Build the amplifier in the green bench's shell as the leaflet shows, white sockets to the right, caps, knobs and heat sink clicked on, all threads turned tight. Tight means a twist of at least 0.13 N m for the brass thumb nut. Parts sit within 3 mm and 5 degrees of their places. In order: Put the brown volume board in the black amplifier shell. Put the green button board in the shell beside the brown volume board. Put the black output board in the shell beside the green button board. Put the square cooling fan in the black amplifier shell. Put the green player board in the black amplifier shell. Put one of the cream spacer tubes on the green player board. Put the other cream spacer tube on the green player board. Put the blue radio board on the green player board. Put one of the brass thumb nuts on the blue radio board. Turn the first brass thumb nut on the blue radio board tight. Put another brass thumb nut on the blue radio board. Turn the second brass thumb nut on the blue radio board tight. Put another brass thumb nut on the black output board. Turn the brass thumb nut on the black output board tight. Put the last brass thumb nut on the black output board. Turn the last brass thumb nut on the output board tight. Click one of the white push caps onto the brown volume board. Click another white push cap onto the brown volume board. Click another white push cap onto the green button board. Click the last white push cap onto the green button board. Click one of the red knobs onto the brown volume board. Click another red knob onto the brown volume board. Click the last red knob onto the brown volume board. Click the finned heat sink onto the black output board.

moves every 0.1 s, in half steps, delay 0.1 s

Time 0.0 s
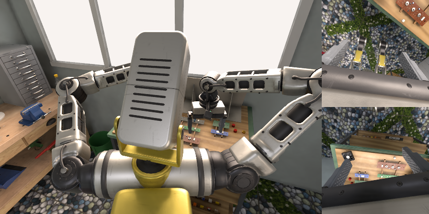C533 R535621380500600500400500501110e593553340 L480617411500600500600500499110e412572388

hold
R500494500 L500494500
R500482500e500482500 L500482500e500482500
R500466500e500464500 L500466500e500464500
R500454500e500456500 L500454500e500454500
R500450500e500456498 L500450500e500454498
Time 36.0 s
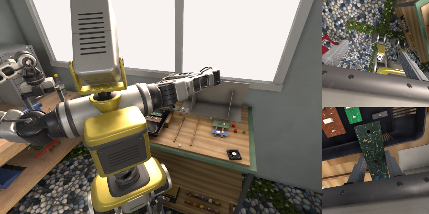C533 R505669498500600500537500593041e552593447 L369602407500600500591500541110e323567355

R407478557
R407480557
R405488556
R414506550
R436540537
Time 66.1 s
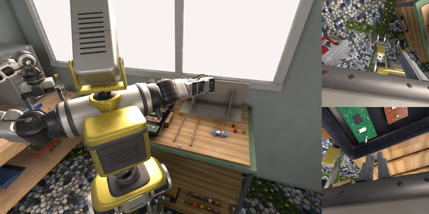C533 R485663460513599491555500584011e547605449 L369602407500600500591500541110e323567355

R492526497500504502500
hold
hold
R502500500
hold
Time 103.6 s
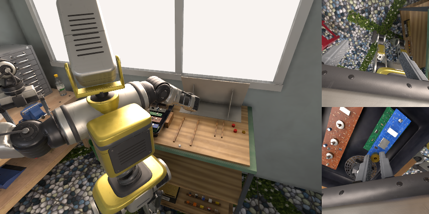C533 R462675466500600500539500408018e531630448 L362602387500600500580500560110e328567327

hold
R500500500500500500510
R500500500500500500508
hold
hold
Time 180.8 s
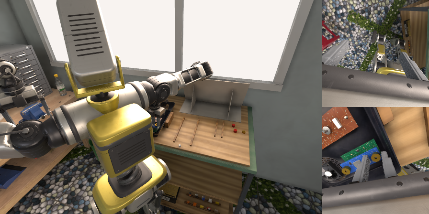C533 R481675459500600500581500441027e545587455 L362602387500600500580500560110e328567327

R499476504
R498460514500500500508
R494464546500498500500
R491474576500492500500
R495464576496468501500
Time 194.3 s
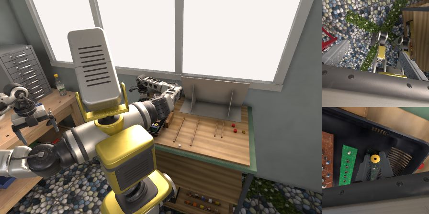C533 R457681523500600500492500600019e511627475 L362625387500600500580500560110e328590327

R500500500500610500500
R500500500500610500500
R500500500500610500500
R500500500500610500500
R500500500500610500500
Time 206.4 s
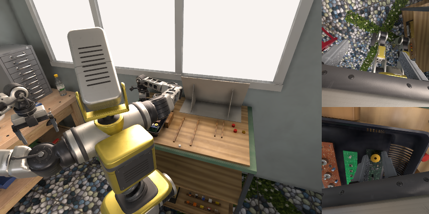C533 R457681523500600500492500600027e511627475 L362625387500600500580500560110e328590327

R500500500500390500500
R500498500500392500500
R500500500500390500500
R500500500500390500500
R500500500500390500500
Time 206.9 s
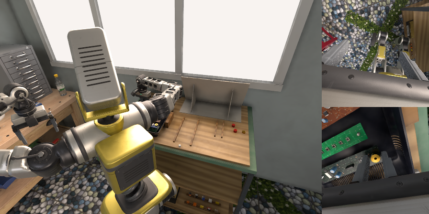C533 R457681523500600500410500544027e511626476 L362625387500600500580500560110e328590327

R500500500500390500500
R500500500500390500500
R500500500500408500500
R500500500500442500500
R500500500500470500486
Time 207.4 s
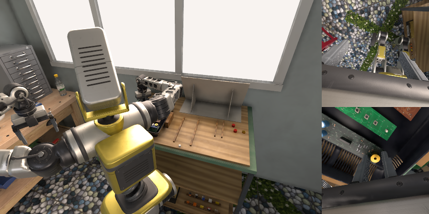C533 R457681523500600500410500455027e512624476 L362625387500600500580500560110e328590327

hold
hold
hold
R500500500500504500500
R500500500500512500500
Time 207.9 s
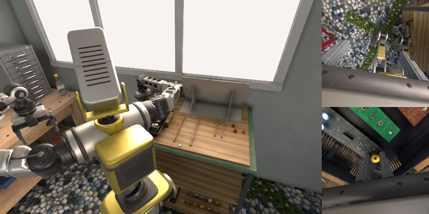C533 R458681523500600500414500449019e512624476 L362625387500600500580500560110e328590327

R500500500500538500500
R500500500500576500500
R500500500500600500500
R500500500500608500500
R500500500500610500500
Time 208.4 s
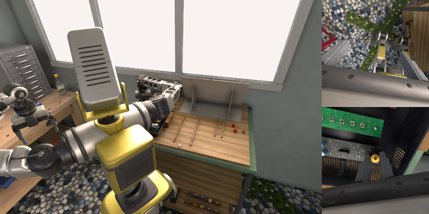C533 R457681523500600500400500506019e512625476 L362625387500600500580500560110e328590327

R500500500500610500500
R500500500500610500500
R500500500500610500500
R500500500500610500500
R500500500500610500500
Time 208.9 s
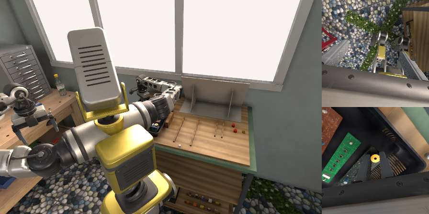C533 R457681523500600500453500588019e511626475 L362625387500600500580500560110e328590327

R500500500500610500500
R500500500500610500500
R500500500500610500500
R500500500500610500500
R500500500500610500500
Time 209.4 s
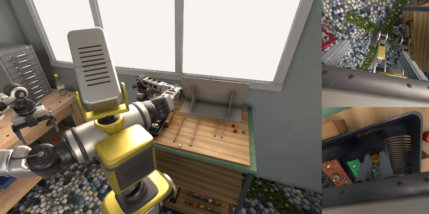C533 R457681523500600500551500586019e511628475 L362625387500600500580500560110e328590327

R500500498500610500500
R500500498500610500500
R500500498500610500500
R500500498500610500500
R500498498500610500500
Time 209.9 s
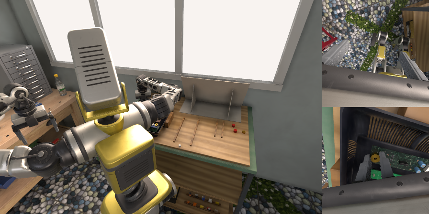C533 R457681523500600500600500501019e511630475 L362625388500600500580500560110e328590327

R500498498500608500500
R500498498500608500500e494516497
R500498500500610502500
R500498500500610502500
R500498500500610500500
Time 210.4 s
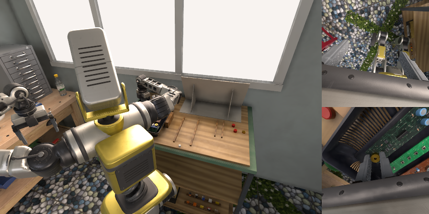C533 R458681523500600500553500415019e510633474 L362625387500600500580500560110e328590327

R500498500500610500500
R498498500500592500500
R498498500500560500500
R498498500500530500500
hold
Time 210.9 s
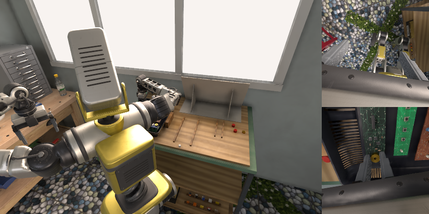C533 R458681523500600500478500402019e509635473 L362625388500600500580500560110e328590327

R500498500500502502500
hold
R500498500500500500500
R500498500500500500510
R500498500500500500508
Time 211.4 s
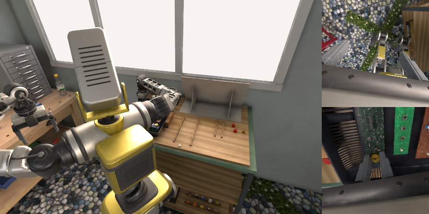C533 R458681523500600500476500403019e509635473 L362625388500600500580500560110e328590327

hold
hold
R500502500500496500500
R500502500500488500500
R500500500500464500500
R500500500500426500500
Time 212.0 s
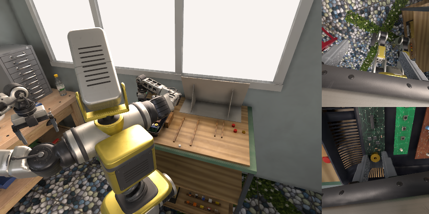C533 R457681523500600500480500402027e509635473 L362625387500600500580500560110e328590327

R500500500500400500500
R500500500500390500500
R500500500500390500500
R500500500500390500500
R500500500500390500500
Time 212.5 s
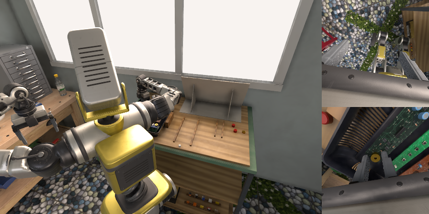C533 R457681523500600500562500421027e510633474 L362625387500600500580500560110e328590327

R500498500502390500500
R500500500502390500500
R500500500500390500500
R500500500500390500500
R500500500500390500500
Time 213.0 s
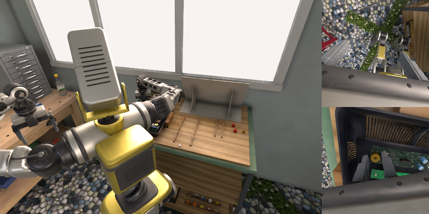C533 R457681523500600500599500512027e511630475 L362625387500600500580500560110e328590327

R500500500500392500500
R500500500500392500500
R500500500500390500500
R500500500500390500500
R500500500500390500500
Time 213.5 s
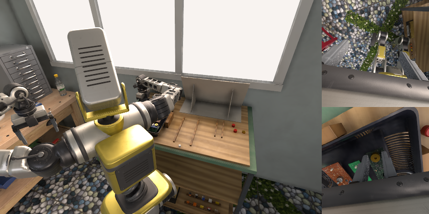C533 R458681523500600500542500591027e511628475 L362625387500600500580500560110e328590327

R500500500500390500500
R500500500500390500500
R500500500500390500500
R500500500500390500500
R500498500500390500500
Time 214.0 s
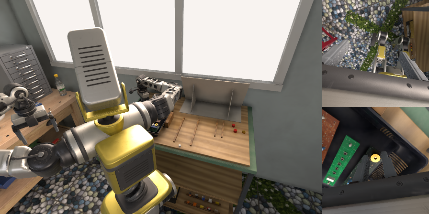C533 R457681523500600500444500583027e511627475 L362625387500600500580500560110e328590327

R500500500500390500500
R500500500500390500500
R500500500500390500500
R500500500500390500500
R500500500500410500500
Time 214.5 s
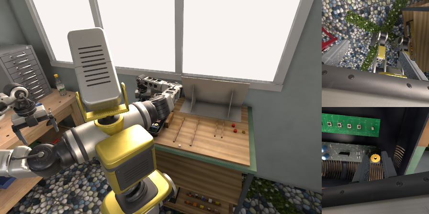C533 R457681523500600500400500495027e512625476 L362625387500600500580500560110e328590327

R500500500500442500500
R500500500500470500486
R500500500500488500500
hold
hold
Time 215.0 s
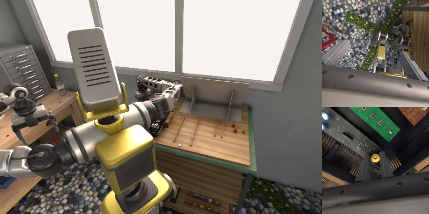C533 R457681523500600500414500448019e512625476 L362625387500600500580500560110e328590327

R500500500500504500500
R500500500500512500500
R500500500500538500500
R500500500500576500500
R500500500500600500500
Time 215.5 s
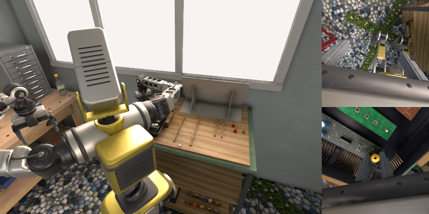C533 R457681523500600500406500467019e512625476 L362625387500600500580500560110e328590327

R500500500500608500500
R500500500498610500500
R500500500498610500500
R500500500500610500500
R500500500500610500500
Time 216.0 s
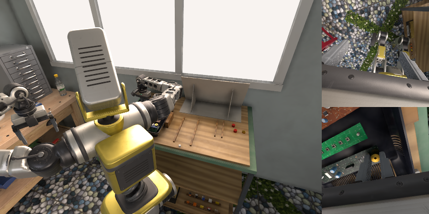C533 R457681523500600499422500562019e511626476 L362625387500600500580500560110e328590327

R500500500500610500500
R500500500500610500500
R500500500500610500500
R500500500500610500500
R500500500500610500500
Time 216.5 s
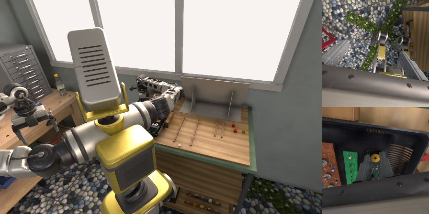C533 R457681523500600500512500599019e511628475 L362625387500600500580500560110e328590327

R500500500500610500500
R500500500500610500500
R500500500500610500500
R500500500500610500500
R500500500500610500500
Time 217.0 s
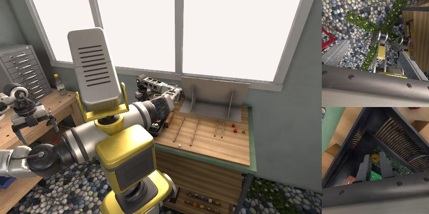C533 R457681523500600500591500541019e511629475 L362625387500600500580500560110e328590327

R500500500500610500500
R500500500500610500500
R500500500500610500500
R500500500500610502500
R500500500500610502500
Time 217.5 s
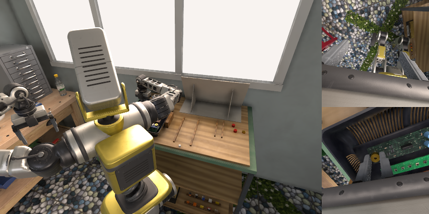C533 R457681523500600500582500443019e510631474 L362625387500600500580500560110e328590327

R500500500500610500500
R500500500500610500500
R500500500500610500500
R500500500500592500500
R500500500500558500500
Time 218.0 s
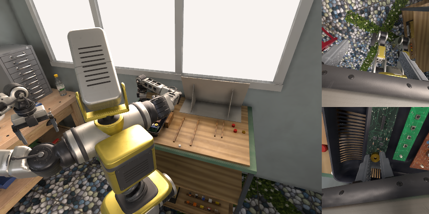C533 R458681523500600500496500400019e509634474 L362625387500600500580500560110e328590327

R500498500500530500500
hold
hold
hold
R500498500500500500510
R500498500500500500508
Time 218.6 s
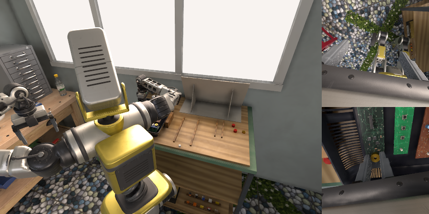C533 R458681523500600500476500403019e509635473 L362625387500600500580500560110e328590327

hold
hold
R500502500500496500500
R500502500500488500500
R500500500500462500500
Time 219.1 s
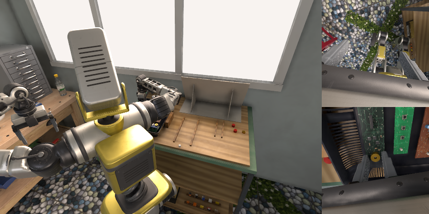C533 R457681523500600500477500403027e509634474 L362625387500600500580500560110e328590327

R500500500500426500500
R500500500500400500500
R500500500500392500500
R500500500500390500500
R500500500500390500500
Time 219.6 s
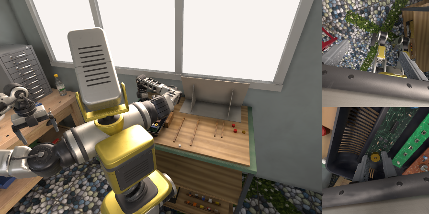C533 R457681523500600500544500410027e510633474 L362625387500600500580500560110e328590327

R500498500500390500500
R500500500500390500500
R500500500500390500500
R500500500500390500500
R500500500500390500500
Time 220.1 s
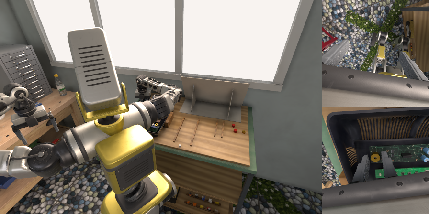C533 R457681523500600500600500491027e510630475 L362625387500600500580500560110e328590327

R500500500500390500500
R500500500500390500500
R500500500500390500500
R500500500500390500500
R500500500500390502500
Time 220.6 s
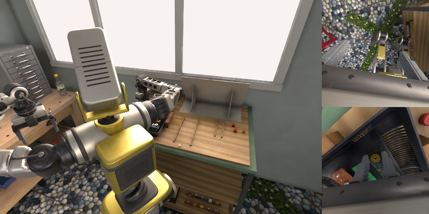C533 R457681523501600500559500581027e511628475 L362625387500600500580500560110e328590327

R500500500500390502500
R500500500500390500500
R500500500500390500500
R500500500500392500500
R502498500500392500500
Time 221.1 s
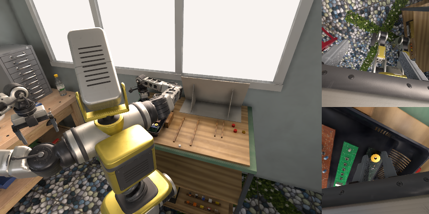C533 R457681523500600500461500592027e511627475 L362625387500600500580500560110e328590327

R500500500500390500500
R500500500500390500500
R500500500500390500500
R500500500500390500500
R500500500500390500500
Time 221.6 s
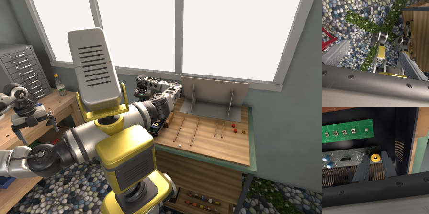C533 R458681523500600500401500516027e512625476 L362625387500600500580500560110e328590327

R500500500500408500500
R500500500500440500500
R500500500500470500486
hold
hold
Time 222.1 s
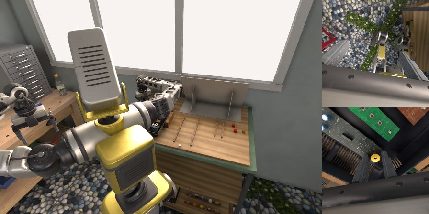C533 R458681523500600500414500449019e512624476 L362625387500600500580500560110e328590327

R500500500500500500500
R500500500500504500500
R500500500500512500500
R500500500500538500500
R500500500500576500500
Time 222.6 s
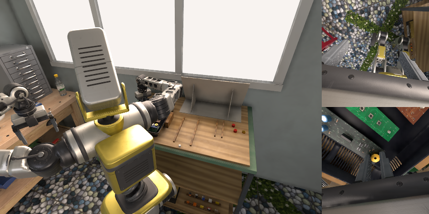C533 R457681523500600500411500455019e512624476 L362625387500600500580500560110e328590327

R500500500500600500500
R500500500500608500500
R500500500500610500500
R500500500500610500500
R500500500500610500500
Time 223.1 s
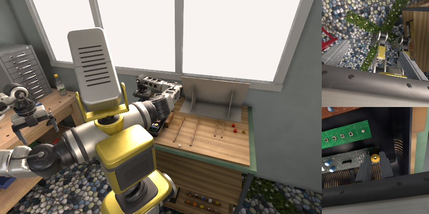C533 R457681523500600500411500545019e512626476 L362625387500600500580500560110e328590327

R500500500500610500500
R500500500500610500500
R500500500500610500500
R500500500500610500500
R500500500500610500500
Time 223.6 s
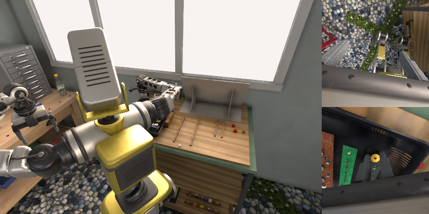C533 R457681523500600500492500600019e511627475 L362625387500600500580500560110e328590327

R500500500500610500500
R500500500500610500500
R500500500500610500500
R500500500500610500500
R500500500500610500500
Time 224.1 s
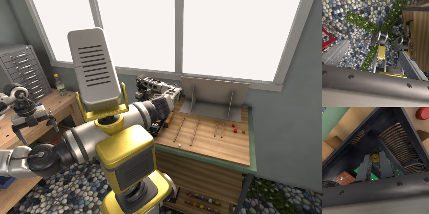C533 R457681523500600500581500558019e511629475 L362625387500600500580500560110e328590327

R500500500500610500500
R500500500500612500500
R500500500500612500500
R500500500500592500500
R500500500500560500500
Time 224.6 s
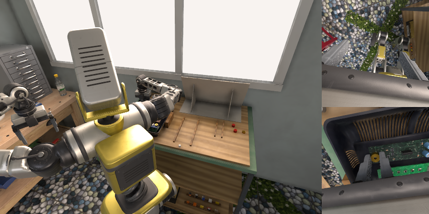C533 R458681523500600500593500462018e510631475 L362625387500600500580500560110e328590327

R500500500500532500500
hold
hold
hold
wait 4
R500502498500518500500
